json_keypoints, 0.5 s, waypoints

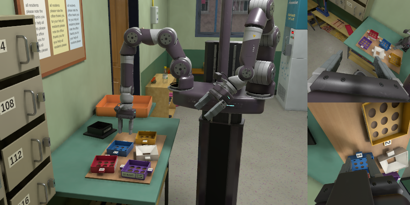R 166 -457 886, 18 1 -98, -10 100 0, 47. L 336 -14 1110, 39 -64 -67, -82 -57 8, 94. Base. Camera 1483 212 1515, -89 -34 -30, -36 93 0
{"right": {"points": [144.5, -458.2, 1004.1, 169.3, -490.1, 886.2, 162.9, -423.3, 885.9]}, "left": {"points": [289.8, 62.7, 1189.7, 289.9, -46.7, 1114.3, 382.8, 18.8, 1105.6]}, "base": [0.0, 0.0, 0.000]}

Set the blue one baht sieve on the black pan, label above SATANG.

{"right": {"points": [152.0, -457.7, 945.1, 176.8, -489.6, 827.3, 170.4, -422.8, 827.0]}, "left": {"points": [289.7, 62.6, 1189.6, 289.8, -46.8, 1114.3, 382.7, 18.7, 1105.5]}}
